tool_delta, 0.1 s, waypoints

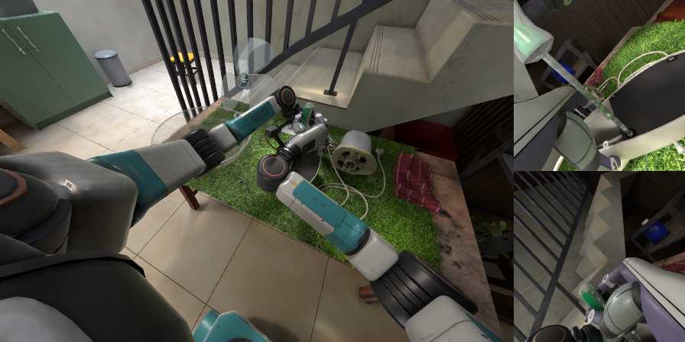R 146 273 432, 6 -2 100, 98 -18 -6, 16, tips 16 31 122, 22 62 123, 4 61 123, -13 59 119, -27 59 108. L 211 451 487, 24 97 8, -89 18 42, 71, tips 15 -6 122, 21 -96 121, 4 -88 123, -12 -86 119, -28 -88 105. Camera 544, 0 77 64, 100 0 0

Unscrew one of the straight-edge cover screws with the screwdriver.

R496502502529502495486t500526489i499483495m500496498r500497500l500501500 L500500501501499500485t502485499i501505501m500506500r500502500l500500500
